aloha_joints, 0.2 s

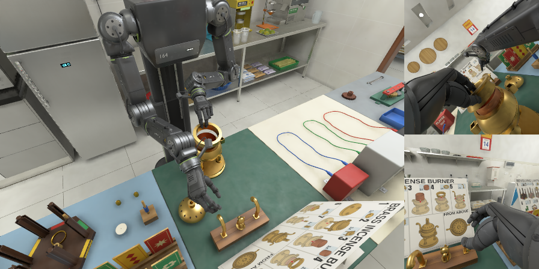R joints 17 2 -10 88 -10 -43 65, 648 -143 174, 54 43 -72, 76 -61 20, 31, tips 12 18 104, 20 61 105, 5 61 105, -8 34 56, -18 32 50. L joints -2 21 -63 130 -49 -65 56, 354 -24 196, 54 -14 -83, -80 20 -56, 6, tips 16 -29 106, 19 -49 106, 2 -47 107, -8 -34 56, -18 -33 50. Torso joints 854. Base. Camera 872 -298 705, -64 33 -69, 49 87 -4
[-0.039, 0.360, -1.108, 2.263, -0.857, -1.136, 0.983, 0.08, 0.016, -0.029, 0.106, 0.019, -0.049, 0.106, 0.002, -0.047, 0.107, -0.008, -0.034, 0.056, -0.018, -0.033, 0.050, 0.300, 0.040, -0.178, 1.539, -0.182, -0.752, 1.135, 0.38, 0.012, 0.018, 0.104, 0.020, 0.061, 0.105, 0.005, 0.061, 0.105, -0.008, 0.034, 0.056, -0.018, 0.032, 0.050, 0.854, 0.000, 0.000, 0.000]

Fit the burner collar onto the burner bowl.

[-0.039, 0.361, -1.109, 2.265, -0.860, -1.136, 0.982, 0.00, 0.016, -0.038, 0.104, 0.018, -0.042, 0.104, 0.002, -0.044, 0.105, -0.009, -0.034, 0.056, -0.018, -0.033, 0.051, 0.347, -0.034, -0.135, 1.439, -0.361, -0.817, 1.356, 0.38, 0.012, 0.018, 0.104, 0.020, 0.061, 0.105, 0.005, 0.061, 0.105, -0.008, 0.034, 0.055, -0.018, 0.032, 0.050, 0.853, 0.000, 0.000, 0.000]
